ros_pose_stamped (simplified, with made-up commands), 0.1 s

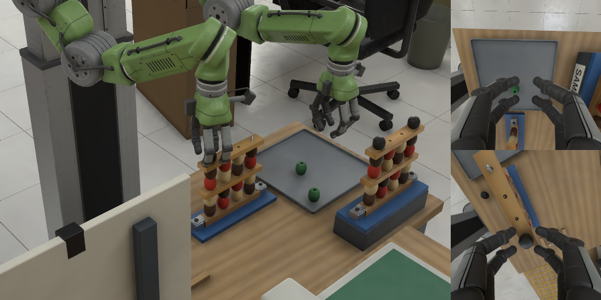R 471 -57 190, 0 0 -100, 92 -39 0, 30, tips 18 -23 147, 18 24 146, -18 22 146, -18 -24 147. L 509 293 131, 0 0 -100, 100 1 0, 22, tips 19 19 147, 18 -19 146, -18 -19 147, -18 19 146. Base. Camera 1361 -854 1019, -60 57 -57, 67 74 3
right_pose: {position: {x: 0.4709, y: -0.0573, z: 0.1898}, orientation: {x: 0.835, y: 0.551, z: 0.000, w: 0.001}}
right_gripper: {position: 0.0304}
right_thumb: {thumb_x: 0.0182, thumb_y: -0.0227, thumb_z: 0.1466}
right_index: {index_x: 0.0184, index_y: 0.0237, index_z: 0.1464}
right_middle: {middle_x: -0.0184, middle_y: 0.0218, middle_z: 0.1462}
right_ring: {ring_x: -0.0184, ring_y: -0.0245, ring_z: 0.1466}
left_pose: {position: {x: 0.5089, y: 0.2925, z: 0.1309}, orientation: {x: -0.705, y: -0.709, z: 0.000, w: 0.000}}
left_gripper: {position: 0.0216}
left_thumb: {thumb_x: 0.0185, thumb_y: 0.0189, thumb_z: 0.1466}
left_index: {index_x: 0.0184, index_y: -0.0187, index_z: 0.1461}
left_middle: {middle_x: -0.0184, middle_y: -0.0188, middle_z: 0.1465}
left_ring: {ring_x: -0.0184, ring_y: 0.0187, ring_z: 0.1464}
base: {forward: 0.0000, left: 0.0000, turn_left: 0.000}

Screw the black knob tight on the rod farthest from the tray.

right_pose: {position: {x: 0.4714, y: -0.0592, z: 0.1891}, orientation: {x: 0.731, y: 0.682, z: 0.000, w: 0.001}}
right_thumb: {thumb_x: 0.0182, thumb_y: -0.0231, thumb_z: 0.1465}
right_index: {index_x: 0.0184, index_y: 0.0234, index_z: 0.1469}
right_middle: {middle_x: -0.0184, middle_y: 0.0225, middle_z: 0.1460}
right_ring: {ring_x: -0.0184, ring_y: -0.0241, ring_z: 0.1465}
left_pose: {position: {x: 0.5092, y: 0.2924, z: 0.1309}, orientation: {x: -0.705, y: -0.709, z: 0.000, w: 0.000}}
left_gripper: {position: 0.0214}
left_thumb: {thumb_x: 0.0186, thumb_y: 0.0183, thumb_z: 0.1466}
left_index: {index_x: 0.0184, index_y: -0.0179, index_z: 0.1463}
left_middle: {middle_x: -0.0184, middle_y: -0.0189, middle_z: 0.1465}
left_ring: {ring_x: -0.0184, ring_y: 0.0180, ring_z: 0.1464}
